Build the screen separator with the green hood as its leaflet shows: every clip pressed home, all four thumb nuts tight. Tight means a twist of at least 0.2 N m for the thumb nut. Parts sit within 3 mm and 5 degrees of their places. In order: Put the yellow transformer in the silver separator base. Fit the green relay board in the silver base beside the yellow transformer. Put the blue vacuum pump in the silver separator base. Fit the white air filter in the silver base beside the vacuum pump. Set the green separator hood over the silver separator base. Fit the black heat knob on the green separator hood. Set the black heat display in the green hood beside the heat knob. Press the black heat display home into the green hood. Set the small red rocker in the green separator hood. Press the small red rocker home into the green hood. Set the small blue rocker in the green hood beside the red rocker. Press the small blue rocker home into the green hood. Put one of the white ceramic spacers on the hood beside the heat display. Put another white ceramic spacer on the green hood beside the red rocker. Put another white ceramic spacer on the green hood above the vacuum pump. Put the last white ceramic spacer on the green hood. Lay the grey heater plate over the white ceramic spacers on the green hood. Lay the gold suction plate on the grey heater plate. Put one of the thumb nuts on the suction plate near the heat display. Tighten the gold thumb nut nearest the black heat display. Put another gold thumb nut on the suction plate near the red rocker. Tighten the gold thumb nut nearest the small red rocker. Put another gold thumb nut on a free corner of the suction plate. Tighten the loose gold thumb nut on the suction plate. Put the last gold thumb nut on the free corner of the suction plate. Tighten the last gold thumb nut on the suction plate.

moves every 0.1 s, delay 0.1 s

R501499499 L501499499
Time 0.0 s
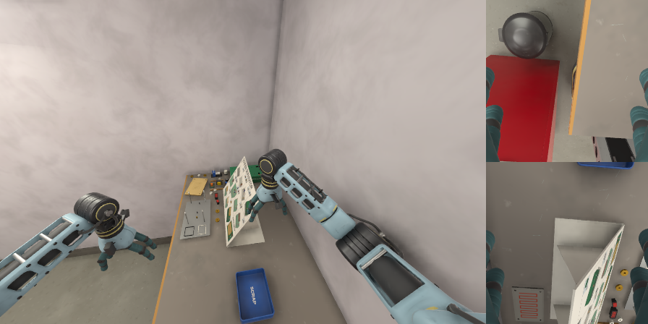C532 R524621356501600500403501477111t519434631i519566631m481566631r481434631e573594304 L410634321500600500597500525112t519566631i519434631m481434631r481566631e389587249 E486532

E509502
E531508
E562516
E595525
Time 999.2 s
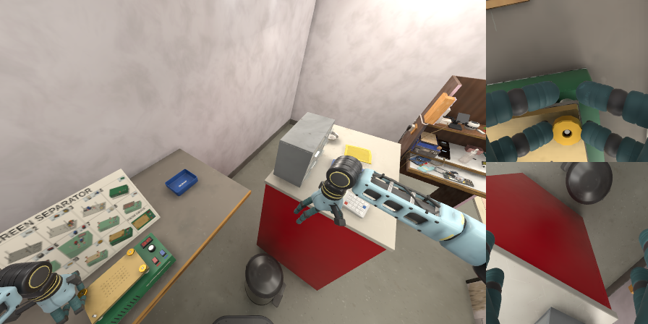C543 R565631322501600500400501500111t519434631i519566631m481566631r481434631e618578266 L368672270493600494432500573010t519513607i519487606m481483609r481518609e388584206 E500543

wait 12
Lt500502501i500497501m500502498r500497498
Lt500506501i500493502m500498499r500502499
Lt500509502i500491503m500495500r500504500
Lm500495500r500504500
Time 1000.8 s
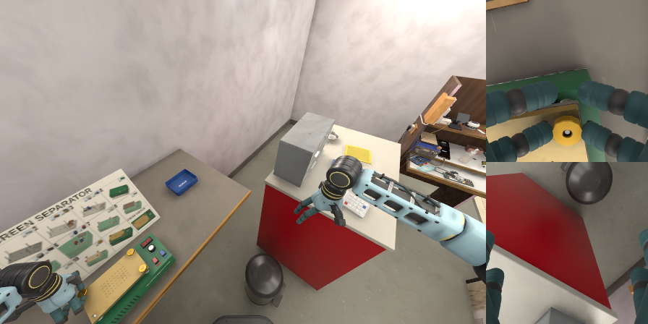C543 R565631322501600500400501500111t519434631i519566631m481566631r481434631e618578266 L368672270493600494432500574017t519517608i519483608m481481609r481519609e388584206 E500543

Lr500503500
Li500498500
hold
L501499499500497501500
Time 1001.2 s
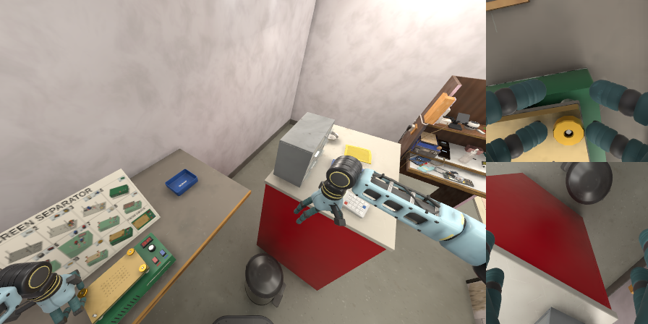C543 R565631322501600500400501500111t519434631i519566631m481566631r481434631e618578266 L368672270493600494432500574028t519523609i519478609m481477609r481523609e388584206 E500543

L502499498500487501500
L504499497500474500500
L507499496500456500500e514519497
L509499495500441500500
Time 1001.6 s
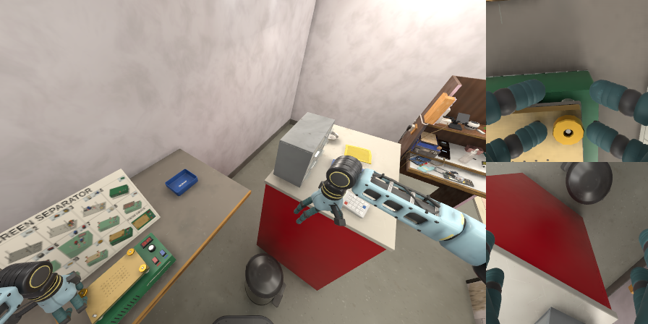C543 R565631322501600500400501500111t519434631i519566631m481566631r481434631e618578266 L369671270494600493421500561029t519523609i519478609m481477609r481523609e389586205 E500543

L512500496500432500500
L513500498500428500500
L513500500500427500500
L512500503501426500500
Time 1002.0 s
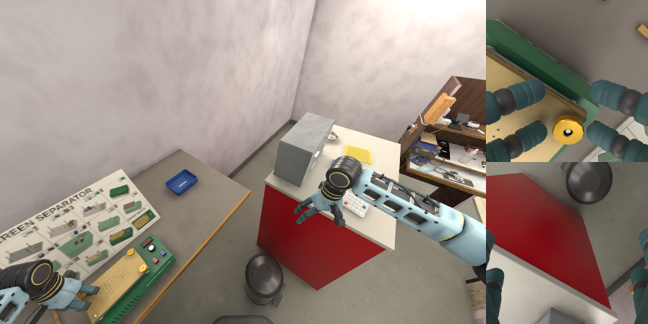C543 R565632322501600500400501500111t519434631i519566631m481566631r481434631e618578266 L373672269501600491402499480029t519523609i519478609m481477609r481523609e397596204 E500543

L511500505500426500500
L509500507500426500500e530532508
L508500509500427500500
L506500510500427500500
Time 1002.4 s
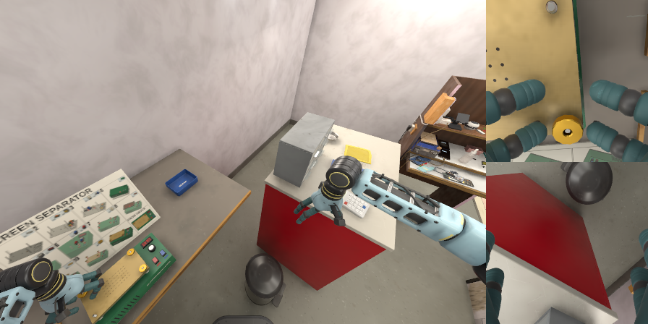C543 R565631322501600500400501500111t519434631i519566631m481566631r481434631e618578266 L375671271507600494440500420029t519523609i519478609m481477609r481523609e404603206 E500543

L504500510500427500500
L501500511501426500500
L498500510501426500500
L496500510501426500500
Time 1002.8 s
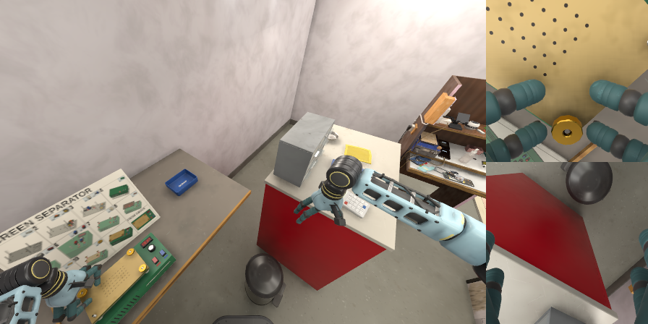C543 R565631322501600500400501500111t519434631i519566631m481566631r481434631e617578266 L376671275509600503528500404029t519523609i519478609m481477609r481523609e416614212 E500543

L494500509500426500500
L492500508500426500500
L491499506500426500500
L490499503500427500500
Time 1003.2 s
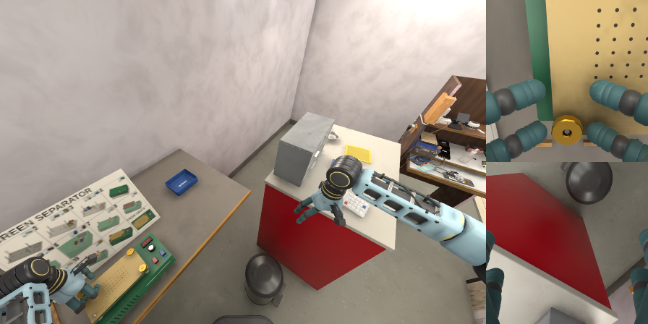C543 R565631322501600500400501500111t519434631i519566631m481566631r481434631e617578266 L374671278505600508585500447029t519523609i519478609m481477609r481523609e424619218 E500543

L490499500500427500500
L489500498500427501500
L489500496500426501500
L490500494499426501500
